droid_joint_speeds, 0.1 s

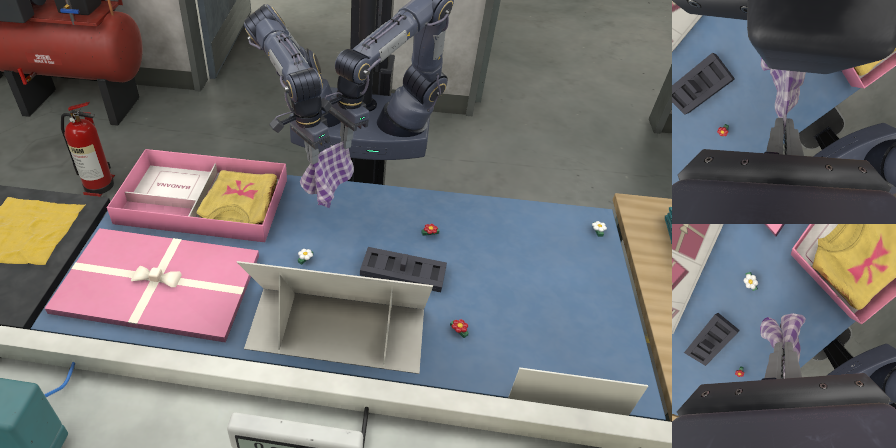R joints -13 43 20 60 -26 90 -104, 540 -62 256, -6 5 -100, -69 -72 0, 2. L joints -39 31 -10 82 -11 74 -10, 463 13 259, 5 -6 -100, -69 -72 1, 2. Torso joints 486. Base. Camera 1776 214 1213, -72 -12 -69, -17 98 0

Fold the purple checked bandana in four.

[0.18, -0.24, -0.01, 0.26, 0.29, -0.11, 0.41, 0.99, -0.01, 0.12, 0.08, -0.30, -0.08, 0.42, -0.36, 1.00, 0.001, 0.000, 0.000, 0.00]
